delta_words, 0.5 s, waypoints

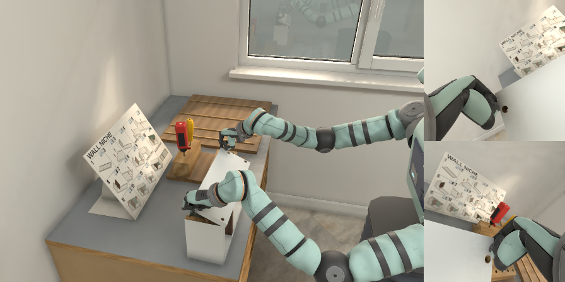R 26 699 1068, -27 96 -1, -67 -18 72, 0, tips 18 37 67, 14 42 105, 5 37 63. L -65 699 752, -19 95 25, 97 22 -9, 0, tips 18 -37 67, 14 -42 105, 5 -37 63. Base. Camera 912, -1 52 85, 100 2 0

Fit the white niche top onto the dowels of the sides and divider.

R left 5 down 2 near 2 ccw 1t500500500i499498498m500500500 L left 1 down 2 away 4 tipaway 0t500500500i500497500m500501501 B500500500
